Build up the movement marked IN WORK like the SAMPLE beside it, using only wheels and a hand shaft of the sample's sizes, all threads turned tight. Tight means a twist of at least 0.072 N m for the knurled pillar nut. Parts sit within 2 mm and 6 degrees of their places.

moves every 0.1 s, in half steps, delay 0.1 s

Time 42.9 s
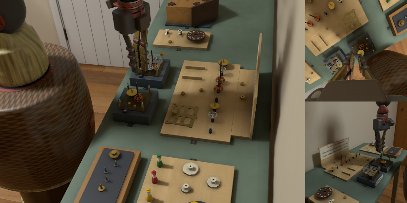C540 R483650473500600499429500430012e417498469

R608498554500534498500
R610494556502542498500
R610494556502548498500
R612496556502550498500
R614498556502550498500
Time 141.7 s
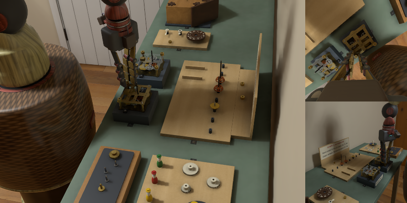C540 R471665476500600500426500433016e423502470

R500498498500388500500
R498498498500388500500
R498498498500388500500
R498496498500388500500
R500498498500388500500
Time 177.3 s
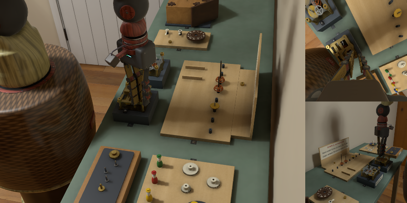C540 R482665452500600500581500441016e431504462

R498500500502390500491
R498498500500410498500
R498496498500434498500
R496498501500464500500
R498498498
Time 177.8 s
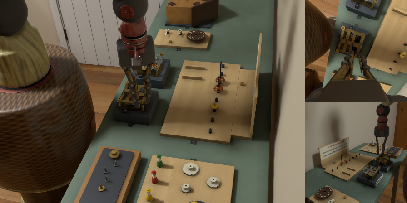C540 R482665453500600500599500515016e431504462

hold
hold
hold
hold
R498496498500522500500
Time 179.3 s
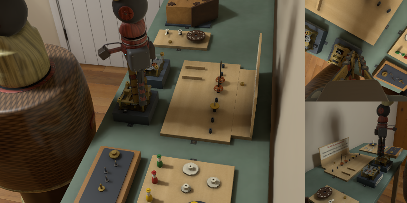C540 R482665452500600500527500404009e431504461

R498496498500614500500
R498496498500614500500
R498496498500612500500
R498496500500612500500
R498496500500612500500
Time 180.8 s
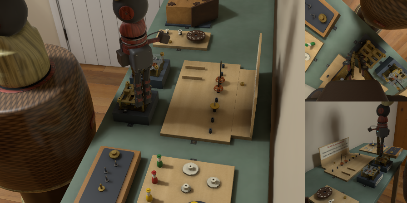C540 R482665453500600500455500589009e432504462

R498496498498536500500
R498496498498510500500
R498496500500480500500
R498496500502454500500
R498496498500426500500
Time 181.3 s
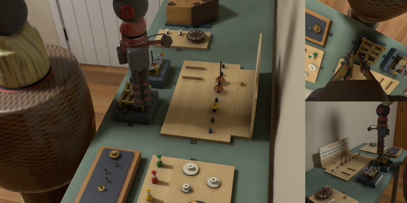C540 R482665453500600500475500597016e431504462

R498498498500402500500
R498498498500390500500
R498498498502388500500
R498496498502388500500
R498498498500388500500
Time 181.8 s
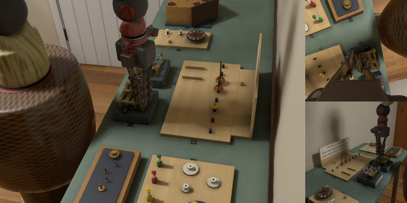C540 R482665453500600500410500543016e431504462

R498498498500388500500
R498498498500388500500
R498496498502388500500
R498496498502386500500
R498498498500386500500
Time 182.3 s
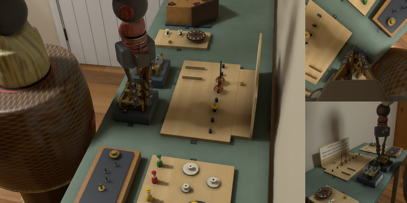C540 R482665453500600500410500457016e431504462

R500498498500388500500
R500498498500388500500
R500496498500388500500
R498496498500388500500
R498496500500388500500
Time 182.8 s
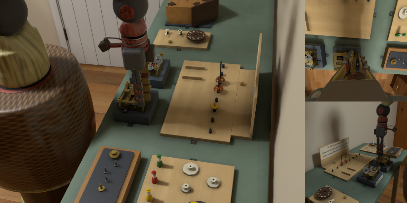C540 R482665452500600500486500401016e431504462

R498498500502388500500
R500498500502388500500
R500498498500388500500
R498498498500386500500
R498498500500386500500
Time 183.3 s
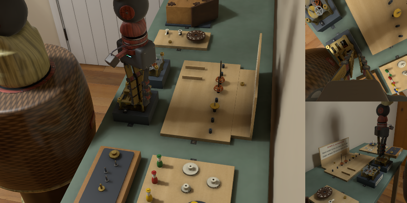C540 R482665452500600500575500434016e432504462

R498498500500392500484
R498498500500410498500
R498498500502434500500
R498498498500464500500
hold
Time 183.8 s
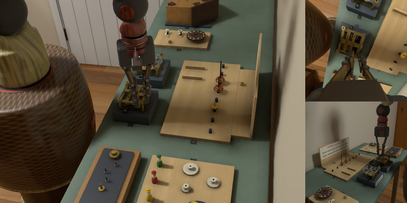C540 R482665453500600500599500515011e432504462

hold
R498498498502522500500
R498498498502546500500
R498498498500576500500
R498498498498598500500
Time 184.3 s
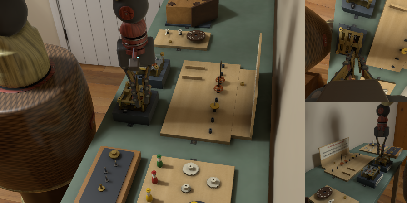C540 R482665453500600501600500496009e432504461

R498498498500610500500
R498498498500612500500
R498498498500612500500
R498496498500612500500
R498496498500612500500
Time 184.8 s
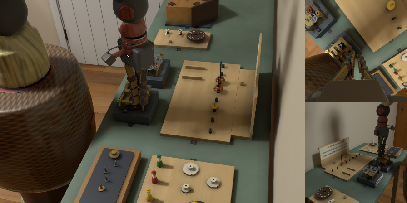C540 R482665452500600500563500422009e432504462

R498496498500612500500
R498496498500612500500
R498496498500612500500
R498496498500612500500
R498496500500612500500
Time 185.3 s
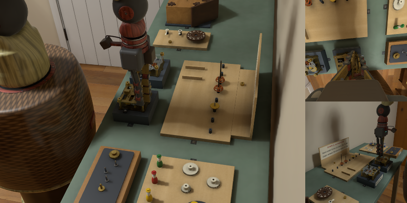C540 R482665452500600500461500408009e432504461

R498496500500612500500
R498496500498612500500
R498496500498612500500
R498496500500608500500
R498496498500590498500
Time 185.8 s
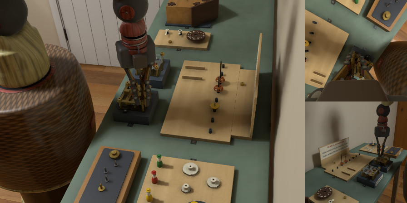C540 R482665453499600500402499481009e432504462

R498496498500566498500
R498496498500546498500
R498496498500532500500
R498496498500526500500
R498496498500526500500
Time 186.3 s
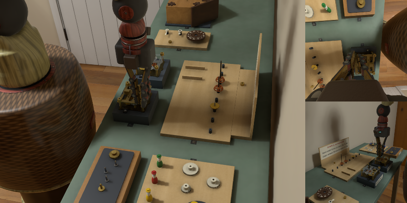C540 R482665453500600500404500529009e431504462

R498496498500526500500
R498496498500526500500
R498496498500524500500
R498496498500524500500
R498496498500526500500
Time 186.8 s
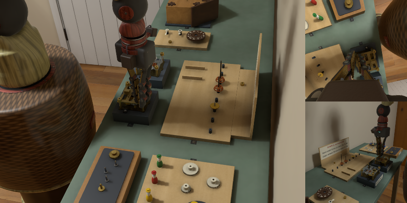C540 R482665453500600500412500548009e431504462

R498496498500526500500
R498496498500524500500
R498496500500524500500
R498496500500526500500
R498496500500526500500
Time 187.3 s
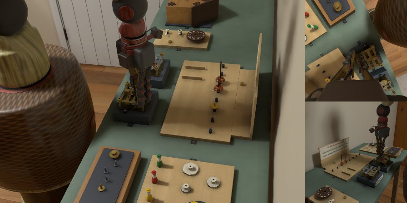C540 R482665453500600500427500568009e431504462

R498496500500526500500
R498496498500524500500
R498496498500518500500
R498496498500512500500
R498496498500510500500
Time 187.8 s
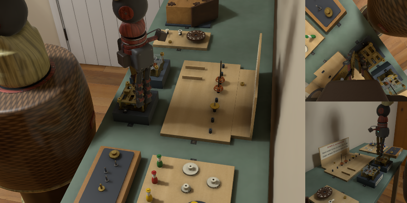C540 R482665453500600500441500581009e431504462

R498498498500498500500
hold
hold
hold
hold
R498498498500516500500
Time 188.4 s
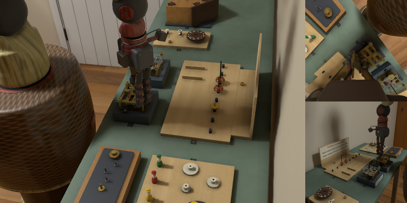C540 R482665453500600500441500581009e432504462

R498498498500528500500
R498498498500524500500
hold
hold
hold
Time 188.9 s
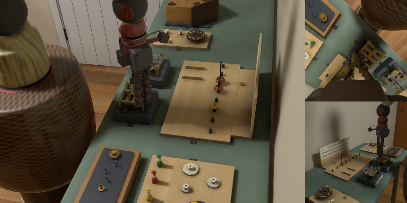C540 R482665453500600500453500588009e432504462

R498498498500502500510
R498498498500502500507
hold
hold
hold
hold
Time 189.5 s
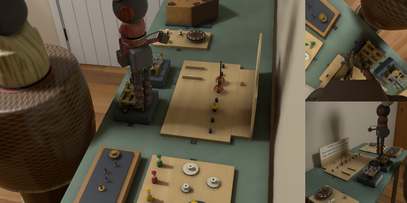C540 R482665453500600500453500588016e432504461

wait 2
R498480500500492500500
R498464500500480500504
R502442500500462498500
R506434501500446500500
R530446510500426500500
R553472521500412502500
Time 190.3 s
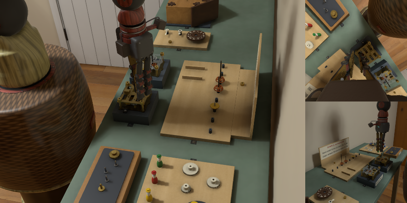C540 R482655453500600500434500575018e423500463

R587492533500406502500
R610496540502404500500
R621498545502402500500
R619496547502402498500
R621496547502402498500
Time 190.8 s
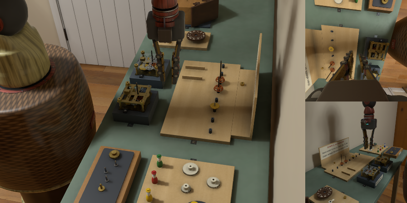C540 R505652462499600500400499503020e437503465

R621496547502404498500
R623498546502404498500
R623498546502404498500
R621496545502410498500
R614498542502422498500
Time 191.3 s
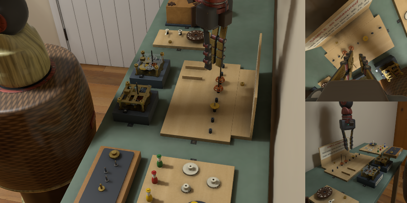C540 R536652474499600500432499427020e458513470

R593502534502440498500
R568512525502458498500
R536534513502476498500
R513554504
R500570498
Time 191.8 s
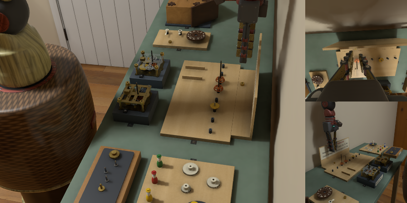C540 R558655483499600500474499403020e473524474

R497572496
R498562498
R498544498
R498518498
hold
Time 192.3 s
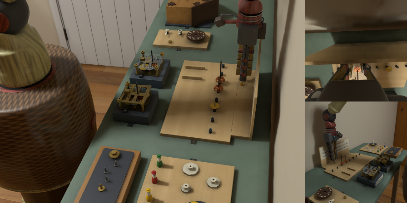C540 R558672483499600500475500403020e480532475

hold
R498498498
hold
hold
hold
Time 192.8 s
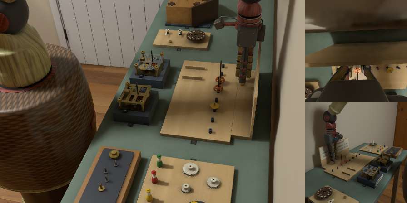C540 R558673482500600500475500403020e480533475

hold
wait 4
R498506498
R498516498
R496522499
R498518498
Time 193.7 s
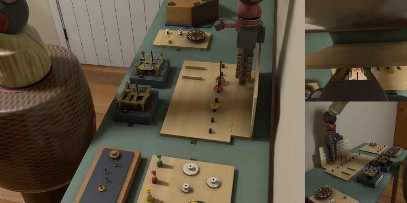C540 R558675482500600500475500403020e481534475

R498510498
hold
hold
R498494498500500500487
hold
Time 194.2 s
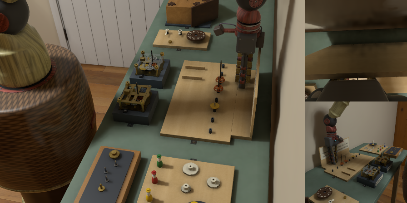C540 R558678482500600500475500403020e482536475

hold
hold
hold
hold
hold
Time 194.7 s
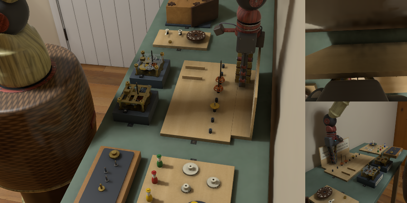C540 R558678482499600500475500403010e482536475

hold
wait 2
R498482500
R498464500
R500434498
R497414496
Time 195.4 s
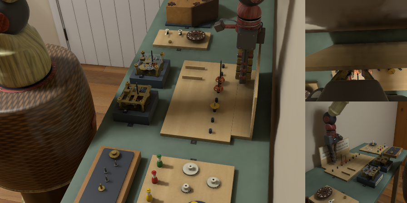C540 R558673483500600500475500403009e481534475

R498402498
R496404499500498500500
R488426498500488500500
R471454496500474500500
R446480491500450502500
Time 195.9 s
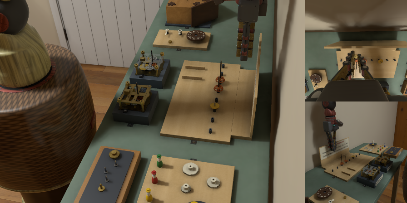C540 R556653482500600500480500402009e471523474

R424490488500430502500
R403496484500410500500
R391496484500398500500
R387496483500392500500
R389496482500390502500
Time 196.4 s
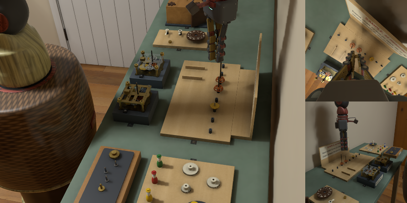C540 R538651480501600500541500409009e458513473

R389498482500390502500
R391498482500390502500
R389498482500390502500
R389496484500390502500
R391496484498390502500
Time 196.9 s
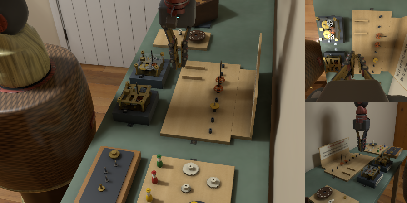C540 R507651475500600500600500491009e439505470

R399498485498390500500
R418502487500392502500
R438512490500394502500
R465528494500402502500
R485544496500416502500
